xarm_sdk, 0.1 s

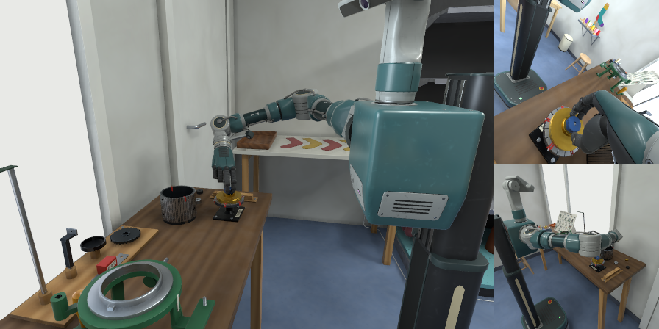R 455 -294 100, -2 5 -100, -31 95 5, 25, tips 5 27 123, 25 65 126, 6 68 125, -10 43 56, -22 42 51. Base. Camera 236 613 469, 16 -94 -29, -99 -17 0
arm.set_servo_cartesian([455.3, -293.9, 99.7, 177.2, -0.1, -161.8])
arm.set_gripper_position(222)
arm.move_thumb(4.9, 26.8, 122.8)
arm.move_index(25.4, 65.5, 125.7)
arm.move_middle(6.2, 68.3, 125.0)
arm.move_ring(-10.5, 43.1, 56.0)
arm.move_little(-21.8, 41.9, 51.1)
base.move(0.0, 0.0, 0.0)

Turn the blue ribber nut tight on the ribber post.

arm.set_servo_cartesian([456.2, -293.7, 100.0, 177.2, -0.1, -161.9])
arm.set_gripper_position(323)
arm.move_thumb(8.9, 18.8, 123.8)
arm.move_index(25.4, 74.5, 125.8)
arm.move_middle(6.2, 76.3, 125.0)
arm.move_ring(-10.5, 41.1, 59.1)
arm.move_little(-21.8, 39.9, 53.1)
base.move(0.1, 0.1, 0.0)
